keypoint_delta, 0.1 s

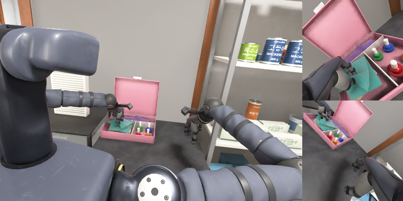R 222 403 682, 0 100 0, -16 0 99, 52, tips 15 13 125, 23 81 125, 6 80 125, -10 40 66, -21 39 59. L -146 474 909, 2 99 13, -16 13 -98, 2, tips 9 -38 123, 23 -53 124, 6 -58 126, -10 -43 56, -22 -42 51. Base. Camera 545, 3 33 94, 100 -9 0

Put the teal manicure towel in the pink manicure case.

R500500500499500504501500495t500499500i500500500m500500500r500500500l500500500 L501510496499500502498501494t509476491i498510496m500514493r500500501l501500500 B500500500
